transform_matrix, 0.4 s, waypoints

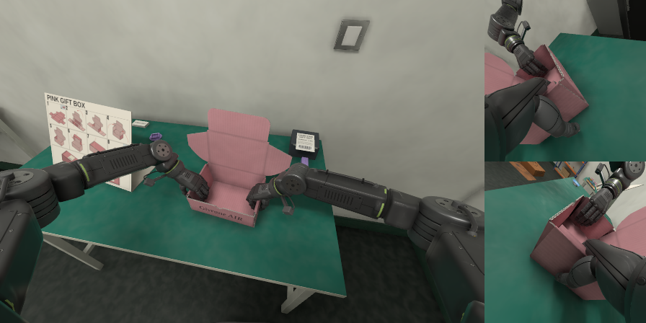R 480 -52 26, 1 -1 -100, 28 96 0, 8, tips 14 31 105, 17 49 106, 3 54 105, -11 53 102, -24 49 92. L 514 170 35, 0 0 -100, 28 96 0, 45, tips 13 -11 104, 18 -68 105, 3 -68 105, -11 -68 102, -23 -70 92. Base. Camera 134 1 602, 70 0 -71, 0 -100 0
right matrix: -0.961 0.277 0.010 0.480 0.277 0.961 -0.007 -0.052 -0.012 -0.004 -1.000 0.026; gripper: 0.008; thumb: 0.014 0.031 0.105; index: 0.017 0.049 0.106; middle: 0.003 0.054 0.105; ring: -0.011 0.053 0.102; little: -0.024 0.049 0.092
left matrix: -0.961 0.276 0.004 0.514 0.276 0.961 0.004 0.170 -0.003 0.005 -1.000 0.035; gripper: 0.045; thumb: 0.013 -0.011 0.104; index: 0.018 -0.068 0.105; middle: 0.003 -0.068 0.105; ring: -0.011 -0.068 0.102; little: -0.023 -0.070 0.092
base: 0.000 0.000 0.000

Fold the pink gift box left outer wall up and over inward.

right matrix: -0.960 0.281 -0.016 0.480 0.281 0.957 -0.066 -0.053 -0.004 -0.068 -0.998 0.011; gripper: 0.000; thumb: 0.013 0.039 0.103; index: 0.018 0.043 0.104; middle: 0.003 0.053 0.105; ring: -0.011 0.052 0.102; little: -0.023 0.048 0.092
left matrix: -0.961 0.276 0.003 0.514 0.276 0.961 0.003 0.171 -0.002 0.004 -1.000 0.035; gripper: 0.044; index: 0.018 -0.066 0.105; ring: -0.011 -0.069 0.102
